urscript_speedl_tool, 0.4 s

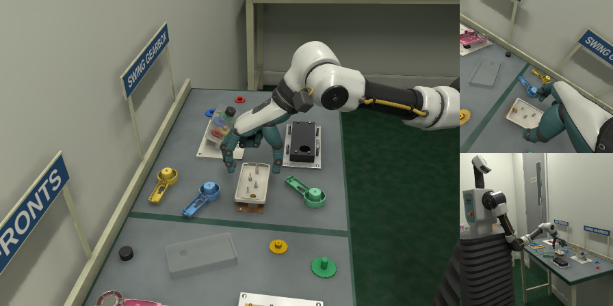R 23 512 645, -3 99 -16, -99 0 16, 70, tips 15 4 124, 24 90 125, 6 89 125, -10 40 66, -21 39 60. Base. Camera 585, -3 60 80, 100 5 0

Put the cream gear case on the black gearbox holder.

speedl(in_tool([-0.008, 0.005, 0.043, 0.00, 0.00, 0.02]), a=5)
rq_move(67)
set_thumb([0.000, 0.000, 0.000])
set_index([0.000, 0.000, 0.000])
set_middle([0.000, 0.000, 0.000])
set_ring([0.000, 0.000, 0.000])
set_little([0.000, 0.000, 0.000])
set_base([0.000, 0.000, 0.000])
